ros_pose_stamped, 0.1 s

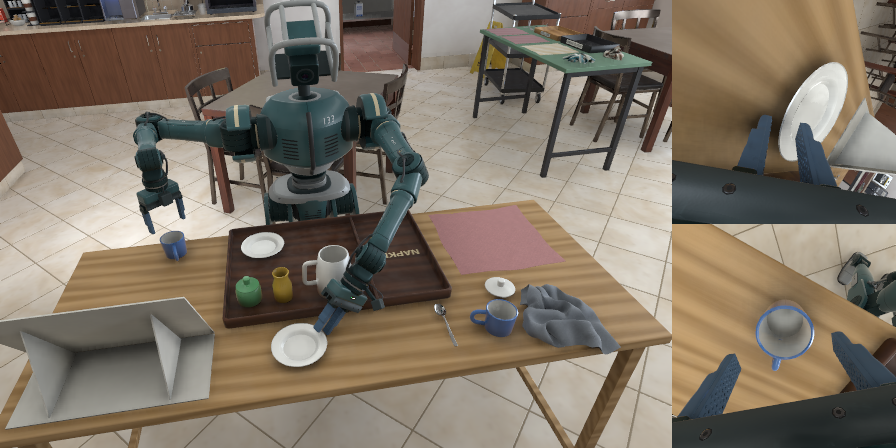R 222 -462 121, 1 0 -100, -64 77 -1, 94. L 649 -44 25, 30 -64 -71, 31 -64 71, 26. Base. Camera 1436 -107 863, -82 11 -56, 16 99 -4
right_pose: {position: {x: 0.2222, y: -0.4624, z: 0.1210}, orientation: {x: -0.342, y: 0.940, z: -0.004, w: 0.004}}
right_gripper: {position: 0.0936}
left_pose: {position: {x: 0.6492, y: -0.0445, z: 0.0252}, orientation: {x: 0.901, y: 0.204, z: 0.083, w: 0.373}}
left_gripper: {position: 0.0263}
base: {forward: 0.0000, left: 0.0000, turn_left: 0.000}

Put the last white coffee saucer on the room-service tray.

right_pose: {position: {x: 0.2223, y: -0.4625, z: 0.1209}, orientation: {x: -0.342, y: 0.940, z: -0.004, w: 0.004}}
left_pose: {position: {x: 0.6520, y: -0.0496, z: 0.0252}, orientation: {x: 0.901, y: 0.204, z: 0.083, w: 0.374}}
base: {forward: -0.0002, left: 0.0000, turn_left: 0.000}
